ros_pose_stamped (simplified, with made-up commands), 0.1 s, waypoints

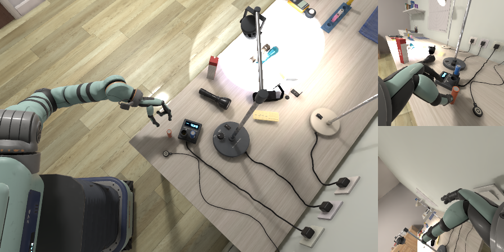R 534 -234 1084, 25 97 7, 97 -25 -4, 81, tips 13 -10 103, 18 89 104, 3 90 105. L 469 339 721, 34 -71 -62, -90 -43 0, 22, tips 13 -15 104, 13 -64 105, 6 -36 62. Camera 541 48 1546, 3 31 -95, 100 -5 1
right_pose: {position: {x: 0.5342, y: -0.2344, z: 1.0835}, orientation: {x: -0.549, y: -0.406, z: -0.568, w: 0.459}}
right_gripper: {position: 0.0806}
right_thumb: {thumb_x: 0.0126, thumb_y: -0.0103, thumb_z: 0.1033}
right_index: {index_x: 0.0178, index_y: 0.0890, index_z: 0.1043}
right_middle: {middle_x: 0.0034, middle_y: 0.0896, middle_z: 0.1053}
left_pose: {position: {x: 0.4695, y: 0.3385, z: 0.7212}, orientation: {x: 0.762, y: -0.480, z: 0.368, w: 0.232}}
left_gripper: {position: 0.0224}
left_thumb: {thumb_x: 0.0126, thumb_y: -0.0150, thumb_z: 0.1044}
left_index: {index_x: 0.0129, index_y: -0.0636, index_z: 0.1051}
left_middle: {middle_x: 0.0056, middle_y: -0.0364, middle_z: 0.0624}

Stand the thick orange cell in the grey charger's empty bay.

right_pose: {position: {x: 0.5342, y: -0.2346, z: 1.0838}, orientation: {x: -0.548, y: -0.406, z: -0.569, w: 0.459}}
left_pose: {position: {x: 0.4736, y: 0.3234, z: 0.7062}, orientation: {x: 0.762, y: -0.480, z: 0.367, w: 0.232}}
left_gripper: {position: 0.0180}
left_thumb: {thumb_x: 0.0124, thumb_y: -0.0154, thumb_z: 0.1044}
left_index: {index_x: 0.0129, index_y: -0.0616, index_z: 0.1051}
left_middle: {middle_x: 0.0046, middle_y: -0.0364, middle_z: 0.0624}
